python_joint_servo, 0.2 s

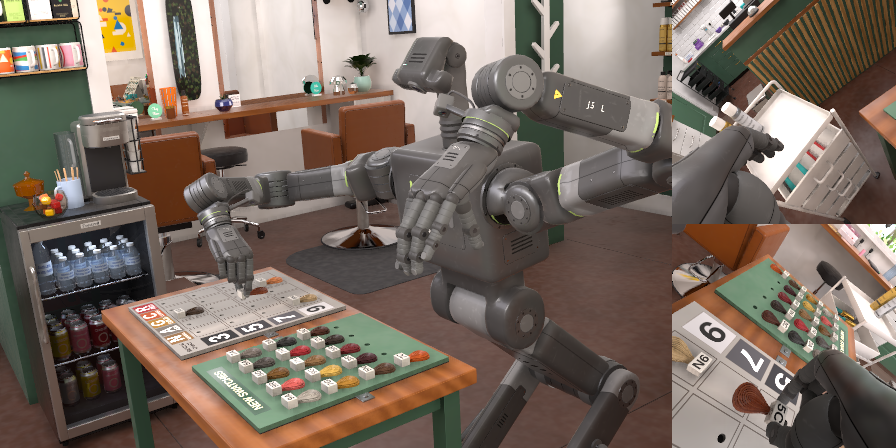R joints 75 63 -61 103 113 -79 -52, 431 -236 919, 0 1 -100, 0 100 1, 10, tips 15 29 124, 15 62 126, 7 45 63, -10 42 56, -22 41 51. L joints 3 111 30 98 105 -76 19, 440 433 1149, 0 0 -100, -100 0 0, 96, tips 15 12 123, 21 -106 124, 4 -106 125, -13 -107 122, -28 -104 102. Torso joints 226. Base. Camera 1007 1127 1430, -50 -83 -26, -84 53 -8
right.servo_j([1.308, 1.097, -1.059, 1.806, 1.964, -1.373, -0.911])
right.gripper.move(0.010)
right.move_thumb(0.015, 0.029, 0.124)
right.move_index(0.015, 0.062, 0.126)
right.move_middle(0.007, 0.045, 0.063)
right.move_ring(-0.010, 0.042, 0.056)
right.move_little(-0.022, 0.041, 0.051)
left.servo_j([0.044, 1.943, 0.522, 1.715, 1.826, -1.320, 0.331])
left.gripper.move(0.096)
left.move_thumb(0.015, 0.012, 0.123)
left.move_index(0.021, -0.106, 0.124)
left.move_middle(0.004, -0.106, 0.125)
left.move_ring(-0.013, -0.107, 0.122)
left.move_little(-0.028, -0.104, 0.102)
torso.move(0.226)
base.move(0.000, 0.000, 0.000)

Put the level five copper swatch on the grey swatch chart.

right.servo_j([1.331, 1.141, -1.068, 1.626, 2.017, -1.473, -1.102])
right.gripper.move(0.000)
right.move_thumb(0.016, 0.047, 0.119)
right.move_index(0.018, 0.044, 0.120)
right.move_ring(-0.010, 0.043, 0.056)
right.move_little(-0.021, 0.041, 0.051)
left.servo_j([0.044, 1.944, 0.523, 1.715, 1.827, -1.321, 0.331])
